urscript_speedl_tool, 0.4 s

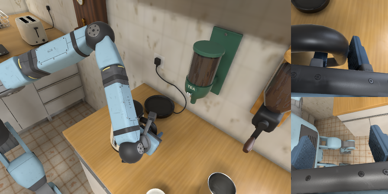R -452 277 46, 39 48 79, 79 27 -55, 94. L 56 570 424, 48 47 74, 77 17 -61, 33. Camera 752, 2 67 75, 100 -4 0

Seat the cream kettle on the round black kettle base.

speedl(in_tool([0.000, 0.000, 0.000, 0.00, 0.00, 0.00]), a=5) # right
rq_move(0) # right
speedl(in_tool([0.020, -0.027, 0.054, -0.48, 0.10, 0.26]), a=5) # left
rq_move(183) # left
